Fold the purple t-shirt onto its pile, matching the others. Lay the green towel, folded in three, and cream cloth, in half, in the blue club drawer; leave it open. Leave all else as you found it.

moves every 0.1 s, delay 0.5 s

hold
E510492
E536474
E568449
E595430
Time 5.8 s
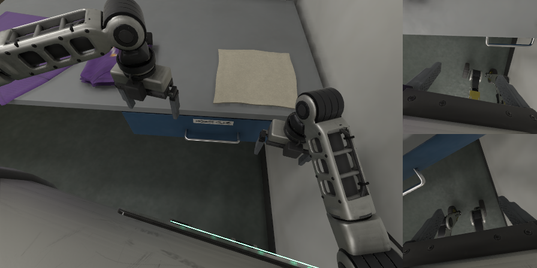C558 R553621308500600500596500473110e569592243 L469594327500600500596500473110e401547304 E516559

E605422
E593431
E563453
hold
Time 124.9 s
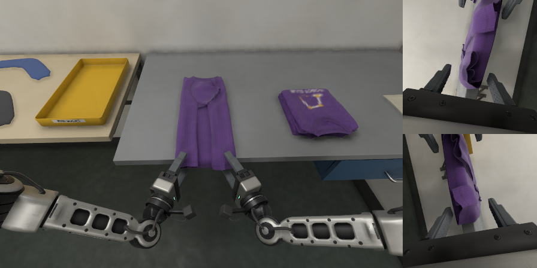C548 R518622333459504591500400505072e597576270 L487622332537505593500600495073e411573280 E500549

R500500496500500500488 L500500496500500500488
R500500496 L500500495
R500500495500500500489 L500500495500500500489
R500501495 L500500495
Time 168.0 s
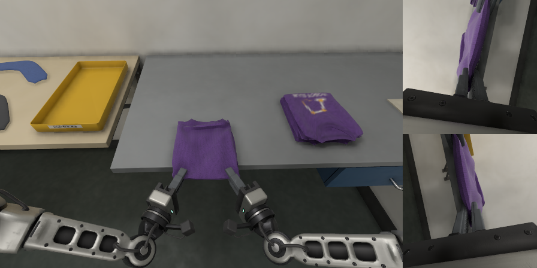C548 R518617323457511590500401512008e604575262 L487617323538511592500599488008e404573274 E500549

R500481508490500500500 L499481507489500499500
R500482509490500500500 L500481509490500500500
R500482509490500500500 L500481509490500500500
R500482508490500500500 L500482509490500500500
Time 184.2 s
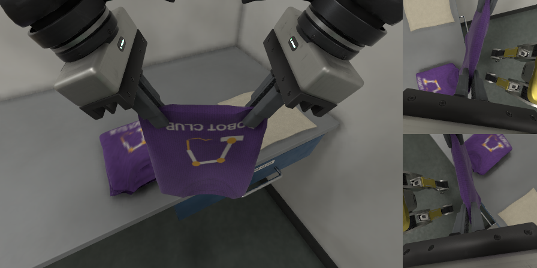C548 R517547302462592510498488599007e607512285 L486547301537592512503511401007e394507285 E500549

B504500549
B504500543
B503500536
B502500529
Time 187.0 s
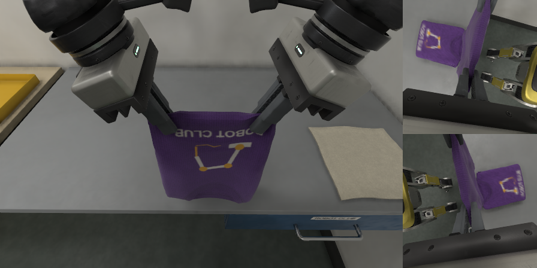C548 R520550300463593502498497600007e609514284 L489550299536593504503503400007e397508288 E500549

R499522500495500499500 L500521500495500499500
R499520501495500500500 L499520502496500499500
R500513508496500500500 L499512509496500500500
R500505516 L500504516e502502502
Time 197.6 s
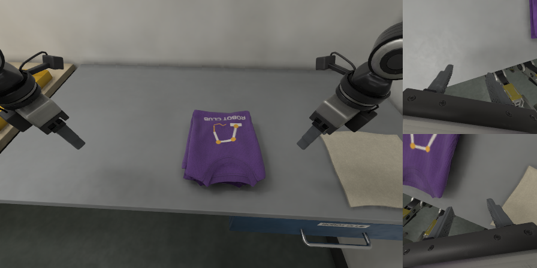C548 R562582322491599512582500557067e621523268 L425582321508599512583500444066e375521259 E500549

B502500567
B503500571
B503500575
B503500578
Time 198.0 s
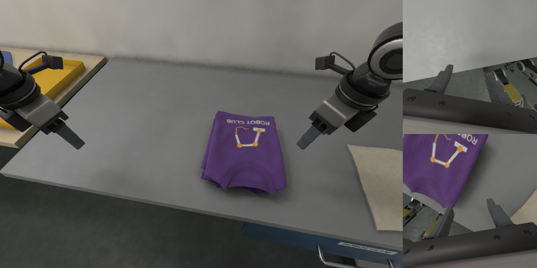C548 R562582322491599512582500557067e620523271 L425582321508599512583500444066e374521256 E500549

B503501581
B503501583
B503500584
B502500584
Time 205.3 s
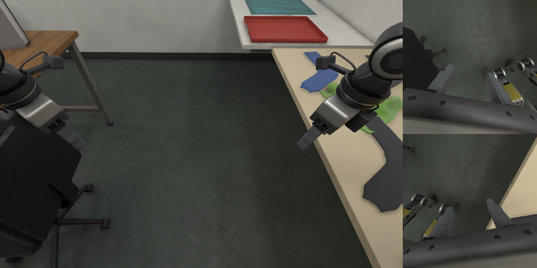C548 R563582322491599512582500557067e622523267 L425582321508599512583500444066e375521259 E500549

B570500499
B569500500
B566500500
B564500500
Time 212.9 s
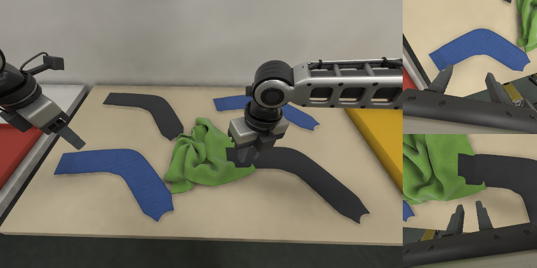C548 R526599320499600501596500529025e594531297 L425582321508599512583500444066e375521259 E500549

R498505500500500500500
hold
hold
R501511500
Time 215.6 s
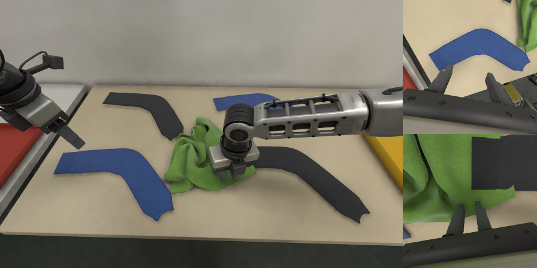C548 R519620317500600500597500523022e585541300 L425582321508599512583500444066e375521259 E500549

hold
R501501500500500500500
hold
R500502500
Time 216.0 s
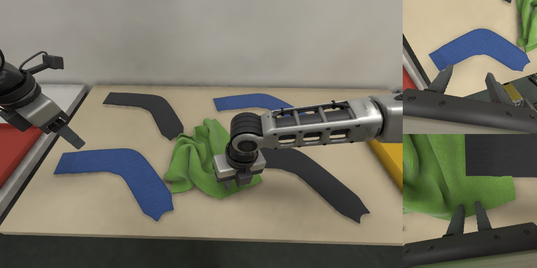C548 R521620310500600500597500523022e589542298 L425582321508599512583500444066e375521259 E500549

R501502499
R505502496
R510502492
R512502490
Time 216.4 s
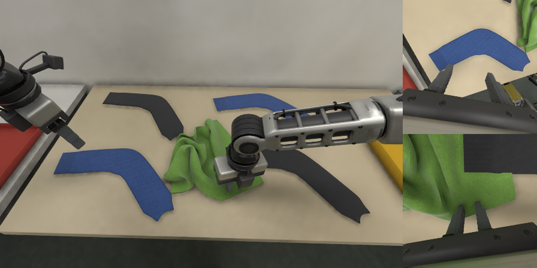C548 R522620310500600500597500524022e589542298 L425582321508599512583500444066e375521259 E500549

R513502489
R513502489
R513502489
R513502490
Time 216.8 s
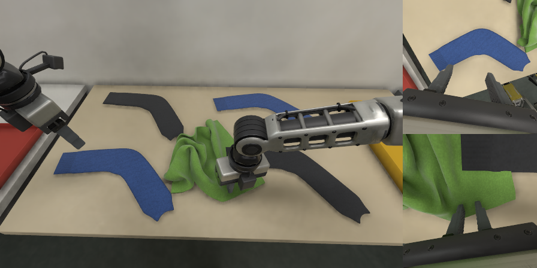C548 R523620309500600500597500524022e590542297 L425582321508599512583500444066e375521259 E500549

R513502490
R513502489
R513502489
R513502490
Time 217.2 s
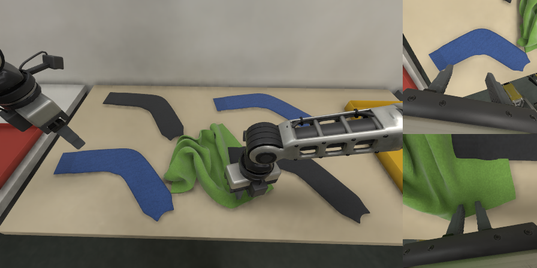C548 R528620304500600500597500524022e595541294 L425582321508599512583500444066e375521259 E500549

R512502491
R508502493499500499500
hold
hold
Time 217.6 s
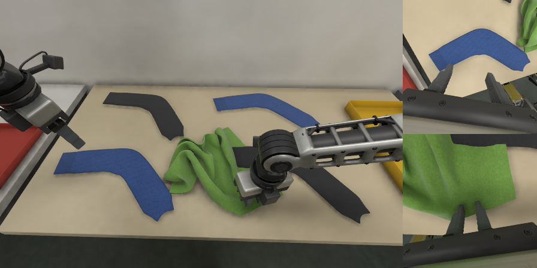C548 R533620300499600500597500524022e600541291 L425582321508599512583500444066e375521259 E500549

hold
R500498500500500500503
R499490502500500499500
R498482505500500499503
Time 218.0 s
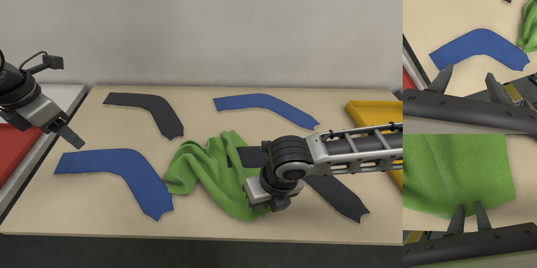C548 R537620297500600500597500524022e604541288 L425582321508599512583500444066e375521259 E500549

R497477507
R496476509
R486479519500497500500
R476484531500494500504
R472486537500493499500
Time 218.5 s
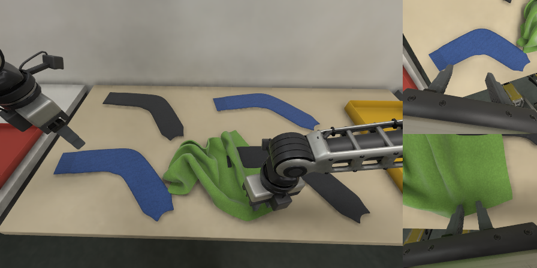C548 R537617297500600500597500524027e604540288 L425582321508599512583500444066e375521259 E500549

R471486538500493500500e467491522
R471486537500493500500
R471486537500493500503
R472486537500492500500
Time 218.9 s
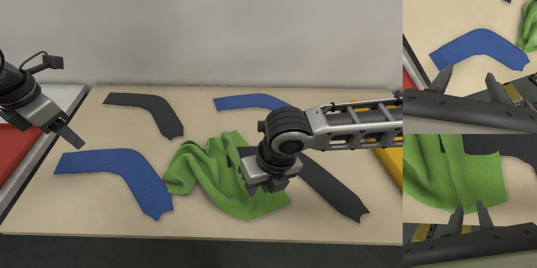C548 R532608304500600500596500527031e602535290 L425581321508599512583500444066e375521259 E500549

R474487535500493501500
R483492521501496500500
R494497507
hold
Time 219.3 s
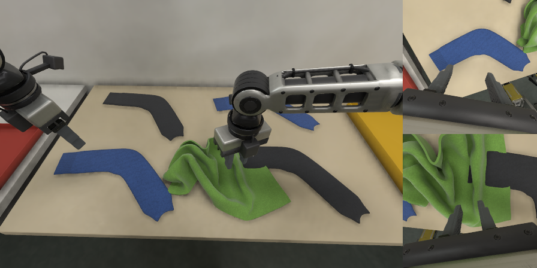C548 R518601322501600499592499538034e585532301 L425582321508599512583500444066e375521259 E500549

hold
hold
hold
B500500495
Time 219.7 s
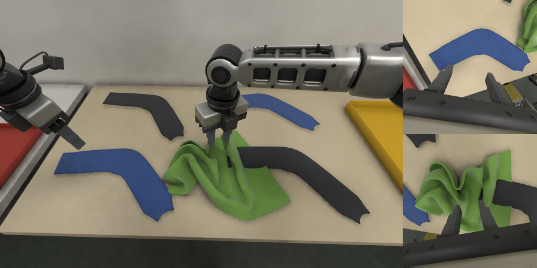C548 R511597331501600500590499544034e576531305 L425582321508599512583500444066e375521259 E500549

B500500481
B500500463
L502500501 B500500450
R501500500 B500500446
R501500500 B500500451
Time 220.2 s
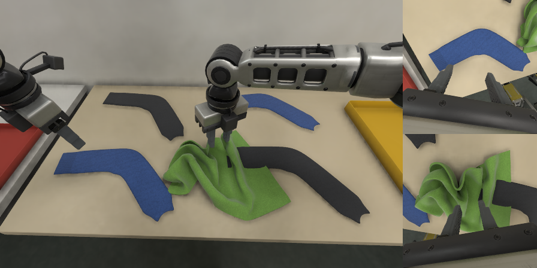C548 R511597331501600500590499544034e576531305 L425582321508599512583500444066e375521259 E500549

B500500464
B500500483
R498500500 L498500499
hold
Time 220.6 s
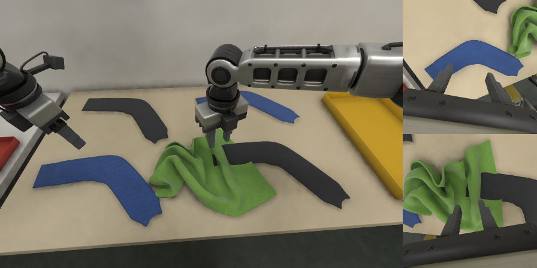C548 R511598331501600500590499544034e574531306 L425582321508599512583500444066e374521256 E500549

hold
hold
R497503507501500501500 L519504496499494500496
R493506514502500501500 L537508491498489501492
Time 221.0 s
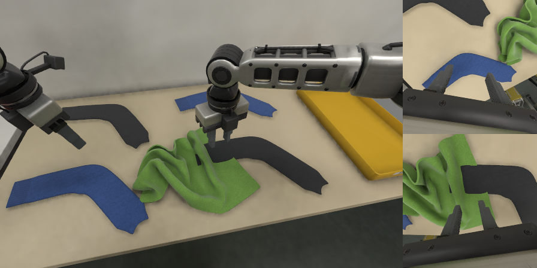C548 R511598331501600500590499544034e576531304 L425582321508599512583500444066e375521259 E500549

R492507517503500501500 L545510490497487501500
R492507517503500501500 L544510490497486500496
R491507517503500502500 L544510489497486500500e523496535
R491507517503500502500 L544510489497487500496e526495535
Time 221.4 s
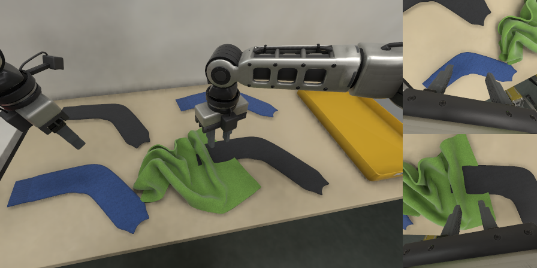C548 R510598333501600501590499544034e576531305 L428582320508599512585500447061e375521261 E500549

R492507517 L545510490497487500500
R492507517502500501500 L544510489497486501496
R491506517503500502500 L544510490498486501500
R492507516503500502500 L545510490498487500497
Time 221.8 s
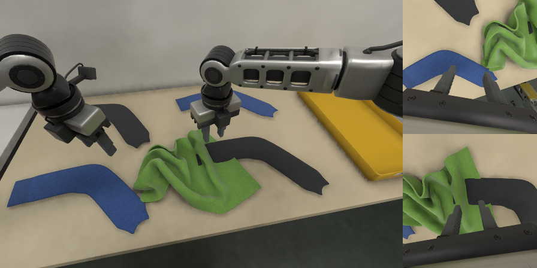C548 R507601339499600504590499544034e572533305 L445586316505599509593499462054e381520271 E500549

R492507516503500502500 L545509490497487500500
R492507517503500501500 L544509489497486500496
R492506517503500501500 L544510489497486500500e543506521
R492506515503499502500 L544510491498487500500
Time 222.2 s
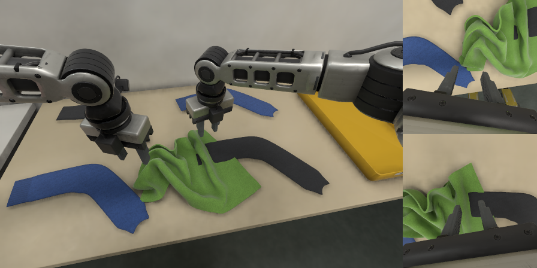C548 R503603346497600507590500544034e567535306 L464590312501600506598500482046e394519287 E500549

R495505510 L544514497501488500500
R497504504 L544518503504488500500
R499503501 L543519506505489501500
R499503501 L543519507505489501496e549512504
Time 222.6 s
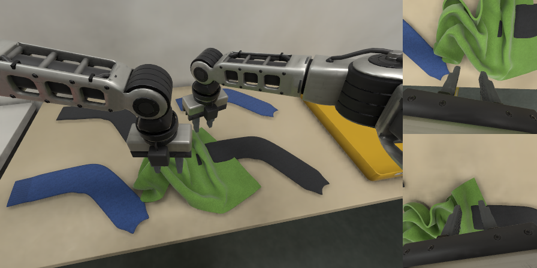C548 R500606354495599511590500544034e561538306 L483594307500600502600500502039e411522299 E500549

R499503501 L543519507505489501500e550513500
R499503500 L543520507505489501500e550515496
R500503501 L543520507505488501500e550515492
R500503501 L540518507505489501500
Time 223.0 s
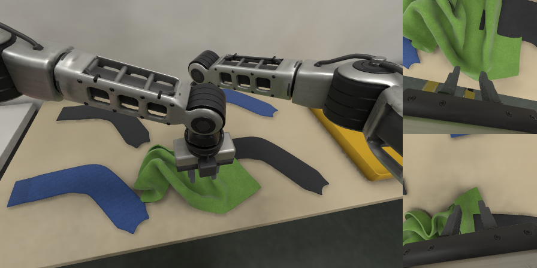C548 R498609357493599513589500545034e557540306 L503601307498600504598501521039e431527306 E500549

L525511504504494500500
hold
L499500502
hold
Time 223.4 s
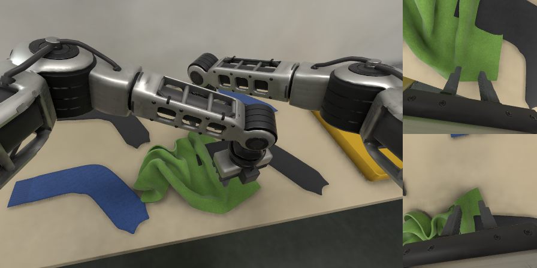C548 R497611357493599513589500545034e556541306 L524611310494599510592501539035e458535305 E500549

L500500501500500500500
hold
R505503504 L501502500
R514510510500501499500 L502507501
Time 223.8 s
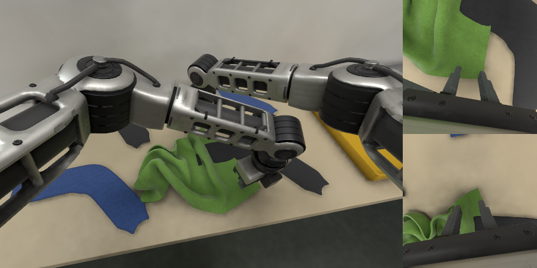C548 R497611358493599513589500545034e556541306 L530614311493599513590500544035e466537303 E500549

R516517511 L503512502
R509522506501500500500 L502514501
R502519501 L500511500
R500509500 L500505500500500500500
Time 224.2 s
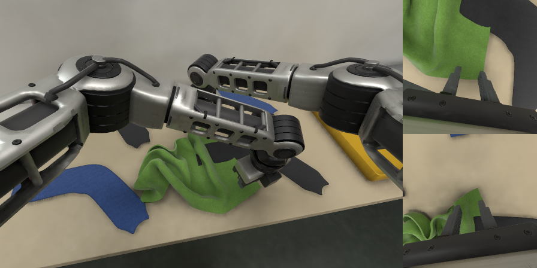C548 R497611358493599513589500545034e556541306 L530614311493599514590500544035e465537303 E500549

L500501500
hold
hold
R500500500
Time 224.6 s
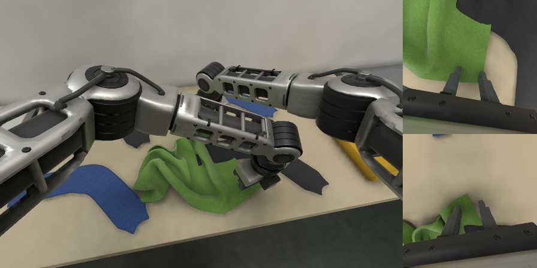C548 R502619361494599514590500544034e556545305 L531619312493599513590500544035e467541302 E500549

R500501500 L500501500
R500502500 L500502500
R500503501
hold
L500500500500500500497
hold
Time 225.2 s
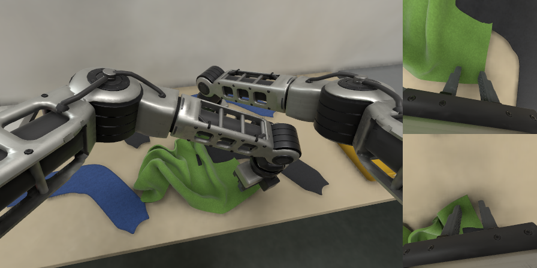C548 R502620361494599514590499544034e555546305 L531620312493599513590500545035e467541302 E500549

hold
hold
hold
hold
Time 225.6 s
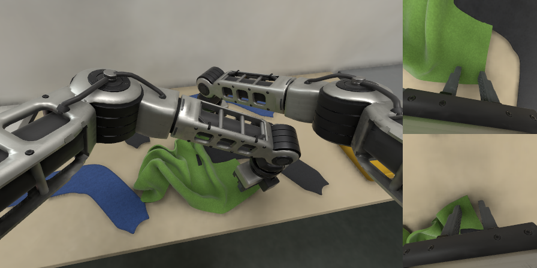C548 R502620361494599514590499544034e555546305 L531620312493599513590500545035e467541302 E500549

R502501501
R505502504 L500501500500500500503
R509502507499500500500
R510501508 L500501500
R510502508 L500501500500500500497
R510502508 L500502500
R508502506
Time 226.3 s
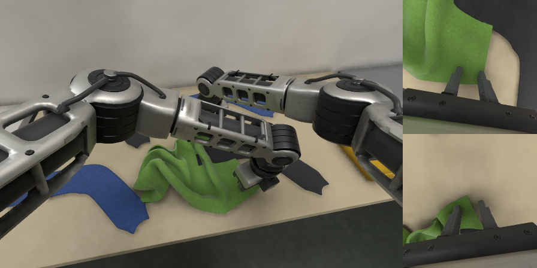C548 R503621362494599514590499544034e555546305 L531620312493599513590500545032e467541302 E500549

hold
hold
hold
L500501500500500500503
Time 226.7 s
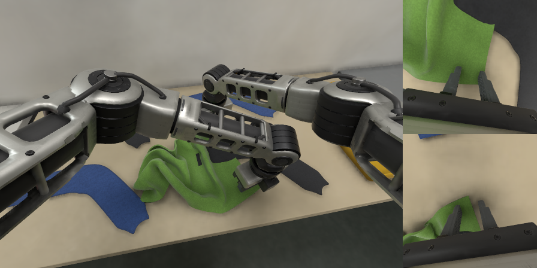C548 R507621365493599513590500544034e555547305 L531621312493599513590500545032e467541302 E500549

hold
hold
R499493500 L500501500500500500497
R497486498
R490489493
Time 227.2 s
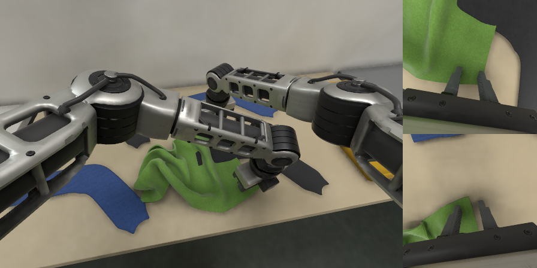C548 R508621366493599513590500544034e555547305 L531621312493599513590500545032e467541302 E500549

R486497488
R489507491
R496513497
R500510500 L500501501500500500503
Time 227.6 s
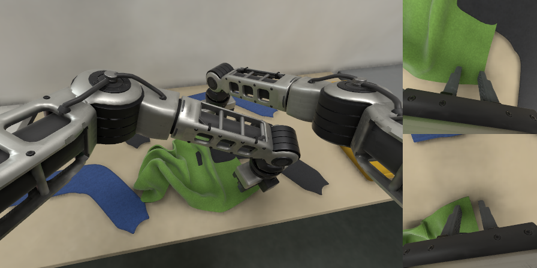C548 R508619366494599513590500544034e556545305 L531621312493599514590500545032e467541302 E500549

hold
R500501500
L499501500500500500497
hold
